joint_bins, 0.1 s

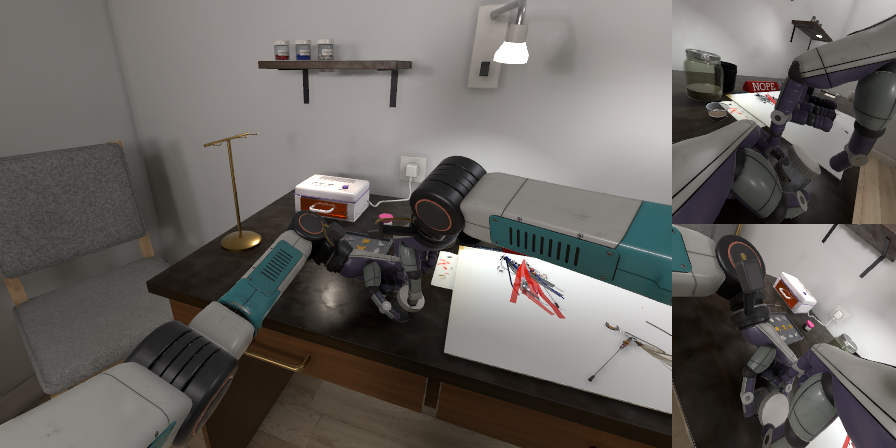R joints 103 8 -92 73 66 -62 46, 676 111 76, 0 -1 -100, 91 42 -1, 36, tips 13 8 122, 15 82 123, 6 36 84, -8 31 79, -18 32 70. L joints 67 18 -19 47 86 -84 -10, 685 109 22, -43 -68 -60, -84 54 0, 20, tips 21 -15 123, 17 -67 123, 7 -33 70, -9 -28 65, -18 -31 56. Torso joints 221. Camera 182 35 408, 84 35 -42, 38 -93 0

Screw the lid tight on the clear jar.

124 129 136 119 149 132 78 84 128 128 128 128 128 128 128 128 128 128 128 128 128 128 128 128 128 128 128 128 128 128 56 129 130 128 128 127 128 128 128 128 129 128 129 128 128 128 128
